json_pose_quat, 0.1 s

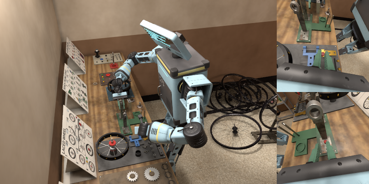R 381 -127 63, 0 75 -66, 100 -1 -1, 22. L 300 208 118, -14 -68 -72, -98 21 0, 12. Base. Camera 572 1213 1166, -19 -79 -58, -97 24 -1
{"right": {"position": [0.381, -0.127, 0.063], "rotation": [0.292, -0.648, -0.641, -0.289], "gripper": 0.022}, "left": {"position": [0.300, 0.208, 0.118], "rotation": [0.290, 0.582, -0.722, 0.236], "gripper": 0.012}, "base": [0.000, 0.000, 0.000]}

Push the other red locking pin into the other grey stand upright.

{"right": {"rotation": [0.292, -0.648, -0.642, -0.288]}, "left": {"position": [0.322, 0.173, 0.114], "rotation": [0.287, 0.589, -0.717, 0.238], "gripper": 0.000}}
